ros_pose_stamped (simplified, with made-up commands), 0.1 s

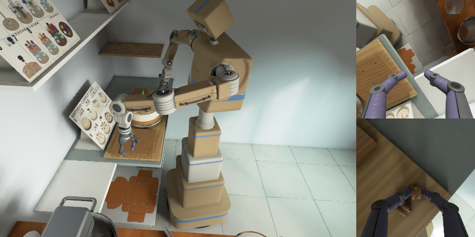R 219 -574 864, 14 -29 -95, -90 -44 0, 21, tips 0 -18 146, 0 20 147. L 499 257 1021, 1 0 -100, 66 75 1, 34, tips 0 26 146, 0 -26 147. Base. Camera 405 1094 1893, -15 -77 -62, -98 17 3
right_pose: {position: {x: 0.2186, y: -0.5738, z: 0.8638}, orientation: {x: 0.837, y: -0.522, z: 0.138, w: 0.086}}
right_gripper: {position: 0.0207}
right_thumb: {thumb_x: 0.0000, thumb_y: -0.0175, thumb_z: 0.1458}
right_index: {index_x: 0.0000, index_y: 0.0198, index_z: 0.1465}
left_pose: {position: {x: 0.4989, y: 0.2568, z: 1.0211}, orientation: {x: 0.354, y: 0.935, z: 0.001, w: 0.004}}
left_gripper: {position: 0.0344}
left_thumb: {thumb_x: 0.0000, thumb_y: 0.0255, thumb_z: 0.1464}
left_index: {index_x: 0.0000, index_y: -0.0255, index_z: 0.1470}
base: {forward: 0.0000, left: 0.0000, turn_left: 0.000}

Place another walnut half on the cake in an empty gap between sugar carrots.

right_pose: {position: {x: 0.2401, y: -0.5672, z: 0.8628}, orientation: {x: 0.842, y: -0.525, z: 0.103, w: 0.066}}
right_gripper: {position: 0.0054}
right_thumb: {thumb_x: 0.0000, thumb_y: -0.0138, thumb_z: 0.1446}
right_index: {index_x: 0.0000, index_y: 0.0130, index_z: 0.1445}
left_pose: {position: {x: 0.4995, y: 0.2566, z: 1.0208}, orientation: {x: 0.354, y: 0.935, z: 0.001, w: 0.004}}
left_thumb: {thumb_x: 0.0000, thumb_y: 0.0254, thumb_z: 0.1464}
left_index: {index_x: 0.0000, index_y: -0.0265, index_z: 0.1470}
